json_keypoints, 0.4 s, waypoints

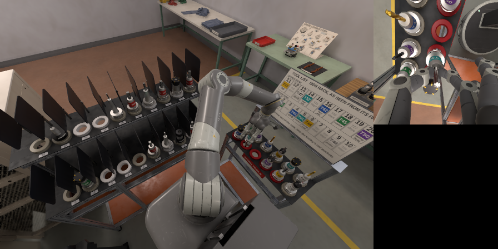R 153 -612 1014, 0 0 -100, -1 100 0, 5, tips 0 -14 175, 30 95 176, 0 14 178, -30 100 175. Base. Head -40 52. Camera -2 106 1842, 47 -40 -79, -64 -77 0
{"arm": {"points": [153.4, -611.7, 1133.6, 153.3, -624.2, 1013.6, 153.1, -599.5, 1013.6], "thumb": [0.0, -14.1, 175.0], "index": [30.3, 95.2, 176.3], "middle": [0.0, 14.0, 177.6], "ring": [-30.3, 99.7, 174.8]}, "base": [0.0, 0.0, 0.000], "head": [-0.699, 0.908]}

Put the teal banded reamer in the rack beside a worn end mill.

{"arm": {"points": [153.8, -610.8, 1178.0, 153.5, -620.6, 1058.0, 153.3, -600.6, 1058.0], "thumb": [0.0, 8.6, 162.8], "index": [30.3, 94.8, 176.4], "middle": [0.0, -23.6, 156.2], "ring": [-30.3, 99.4, 174.9]}}
